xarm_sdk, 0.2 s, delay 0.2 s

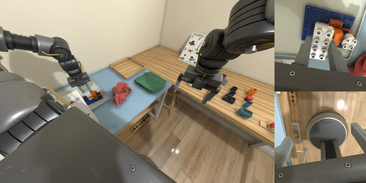R 456 -12 263, 0 0 -100, 0 -100 0, 110. L 290 578 104, 0 0 -100, 92 -40 0, 30. Base. Camera 117 43 570, 57 36 -74, 54 -84 0
right.set_servo_cartesian([456.4, -11.6, 262.8, 180.0, 0.0, 0.0])
right.set_gripper_position(850)
left.set_servo_cartesian([290.3, 578.0, 104.3, -179.9, 0.1, 66.7])
left.set_gripper_position(235)
base.move(0.0, 0.0, 0.0)

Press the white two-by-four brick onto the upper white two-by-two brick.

right.set_servo_cartesian([456.5, -11.8, 262.7, 180.0, 0.0, 0.0])
left.set_servo_cartesian([292.4, 577.2, 98.7, -179.9, 0.1, 66.6])
left.set_gripper_position(2)
base.move(0.1, -0.1, 0.0)
